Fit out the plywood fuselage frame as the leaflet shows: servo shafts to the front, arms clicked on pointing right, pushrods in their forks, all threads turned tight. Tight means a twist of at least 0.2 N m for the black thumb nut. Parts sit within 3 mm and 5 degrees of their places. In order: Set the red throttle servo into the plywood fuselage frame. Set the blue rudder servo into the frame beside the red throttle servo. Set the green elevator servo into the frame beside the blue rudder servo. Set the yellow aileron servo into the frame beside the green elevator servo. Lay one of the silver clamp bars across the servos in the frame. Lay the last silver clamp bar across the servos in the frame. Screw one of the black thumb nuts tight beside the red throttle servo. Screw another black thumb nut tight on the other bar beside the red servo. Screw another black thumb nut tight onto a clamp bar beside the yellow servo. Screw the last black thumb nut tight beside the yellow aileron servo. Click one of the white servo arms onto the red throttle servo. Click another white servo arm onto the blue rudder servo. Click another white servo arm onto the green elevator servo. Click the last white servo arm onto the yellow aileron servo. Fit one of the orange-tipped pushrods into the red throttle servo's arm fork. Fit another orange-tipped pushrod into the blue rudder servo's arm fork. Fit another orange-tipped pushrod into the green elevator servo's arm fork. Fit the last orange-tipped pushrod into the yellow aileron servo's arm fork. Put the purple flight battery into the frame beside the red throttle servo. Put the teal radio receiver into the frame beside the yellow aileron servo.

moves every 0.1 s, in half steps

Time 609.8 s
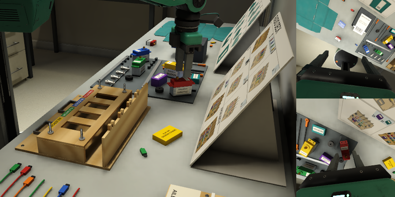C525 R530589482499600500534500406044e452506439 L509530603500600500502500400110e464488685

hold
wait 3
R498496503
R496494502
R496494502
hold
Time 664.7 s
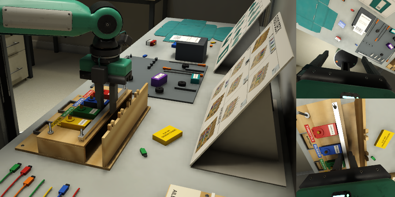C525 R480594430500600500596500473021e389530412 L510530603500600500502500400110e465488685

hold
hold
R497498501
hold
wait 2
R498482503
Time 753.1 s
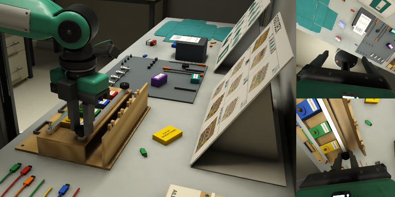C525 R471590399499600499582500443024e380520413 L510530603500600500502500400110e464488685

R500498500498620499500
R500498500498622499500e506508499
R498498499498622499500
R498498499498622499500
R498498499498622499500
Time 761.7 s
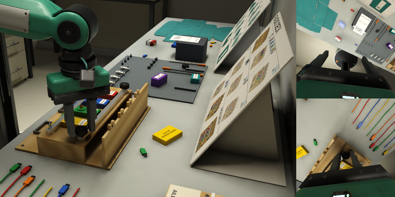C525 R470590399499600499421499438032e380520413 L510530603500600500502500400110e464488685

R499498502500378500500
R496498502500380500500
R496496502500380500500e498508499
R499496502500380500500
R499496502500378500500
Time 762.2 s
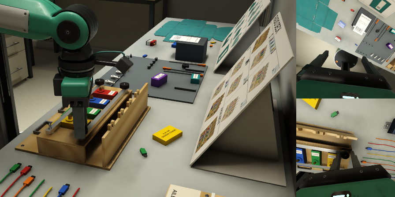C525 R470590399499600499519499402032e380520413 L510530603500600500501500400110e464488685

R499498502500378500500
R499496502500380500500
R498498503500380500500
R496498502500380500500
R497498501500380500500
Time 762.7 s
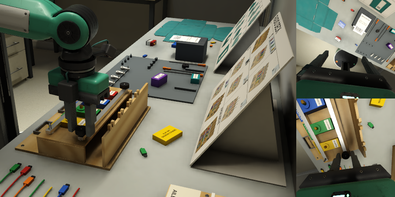C525 R470590399499600499596501472032e380520413 L510530603500600500502500400110e464488685

R499496502498380499500
R499496502498380499500e506508499
R499496502499380502500
R499498502499380502500
R496498502500394500487
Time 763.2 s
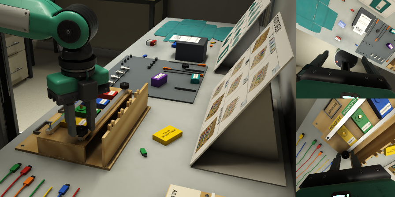C525 R470590399500600499569501572032e380520413 L510530603500600500502500400110e464488685

R496498502500476500500
R497496501500566500500
R497496501500612500500
R499496502500620500500e501510498
R499496502500620500492
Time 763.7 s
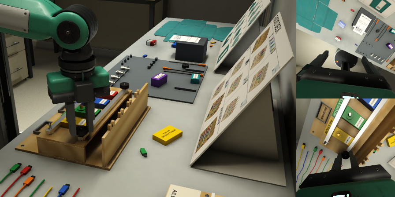C525 R470590399499600499594501535025e380520413 L510530603500600500502500400110e464488685

R499496502498620499500
R499496502498622499500
R499496502501622498500
R499496502499620497500
R499496502498620499500
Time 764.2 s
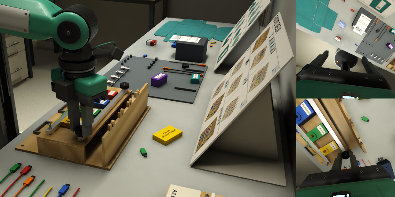C525 R470590399499600499574500433024e380520413 L510530603500600500501500400110e464488685

R499496502498620499500
R499496502498620499500
R497496501498620499500
R497496501498622499500e506508499
R497496501498620499500
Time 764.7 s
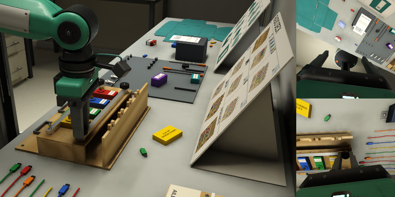C525 R470590399499600500474499403024e380520413 L510530603500600500502500400110e464488685

R500496500498620499500
R500496500498622499500
R500496500498620499500
R498496499498622499500
R497496501498622499500
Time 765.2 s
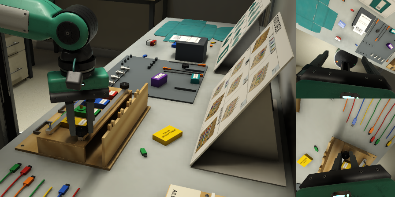C525 R470590399499600500402499478024e380519413 L510530603500600500502500400110e464488685

R497496501498620499500e506506499
R497496501500620500500
R497496501500620500500
R497496501500620500500
R497496501500620500500
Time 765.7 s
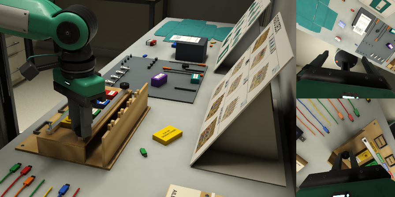C525 R470590399500600500435500576024e380519413 L510530603500600500502500400110e464488685

R497496501500614500500
R497496501500572500500
R497496501500528500500
hold
hold
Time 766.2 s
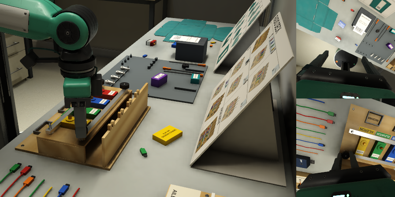C525 R470590399499600499485501599024e380519413 L510530603500600500502500400110e464488685

R497496501500450500510
R497496501500402500507e501512498
R497496501500380500500
R501496503500380500500
R499498502499380502500
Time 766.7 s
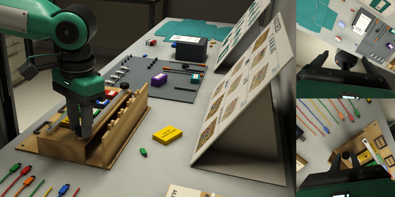C525 R470590399500600500420500560031e380520413 L510530603500600500501500400110e464488685

R499498502497380501500
R498498503500378500500
R498496503500380500500
R499496502500380500500
R497498501500378500500
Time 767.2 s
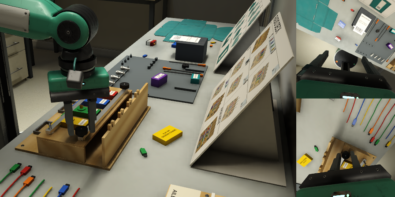C525 R470590399499600499410499457031e380519413 L510530603500600500502500400110e464488685

R497498501500378500500
R499498502500380500500e506508499
R499496502500380500500
R499496502498380499500
R496496502498380499500
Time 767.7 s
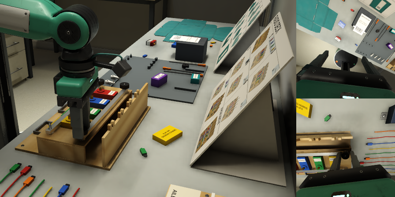C525 R470590399499600499497499400031e380520413 L510530603500600500502500400110e464488685

R498498503500380500500
R499498502499380502500
R499498502499380502500e506508499
R499498502500380500500
R498496503500378500500
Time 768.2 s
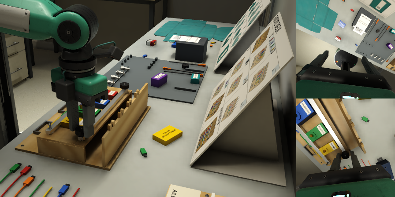C525 R470590399500600499587500451031e380520413 L510530603500600500502500400110e464488685

R496496502500380500500
R497496501500380500500
R497498501499380502500e508510498
R499498502499380502500
R499496502500378500500
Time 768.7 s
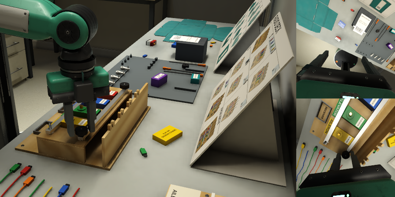C525 R470590399500600499583501555031e380520413 L510530603500600500502500400110e464488685

R499496502500394500488
R498496503500476500500
R498498503500566500500
R497498501500610500500
R497498501500620500500
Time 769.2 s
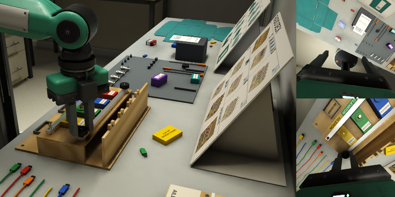C525 R470590399500600499584501555024e380520413 L510530603500600500502500400110e464488685

R497498501500622500493e506508499
R499498502500620500500
R499498502500620500504
R499498502498620499500
R499498502498620499500
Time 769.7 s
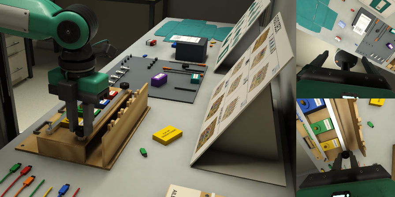C525 R470590399499600499587500451024e380520413 L509530603500600500501500400110e464488685

R499498502499622497500
R499498502499622497500
R499498502499620497500e501510498
R499498502499620497500
R500498500498622499500
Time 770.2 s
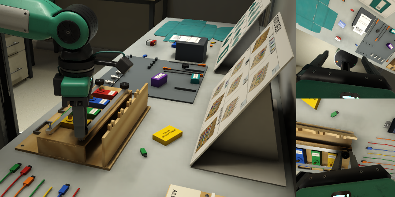C525 R470590399499600499496499400024e380521413 L510530603500600500501500400110e464488685

R500498500498620499500
R500498500498620499500
R500498500498620499500
R500498500498620499500
R498498499498620499500
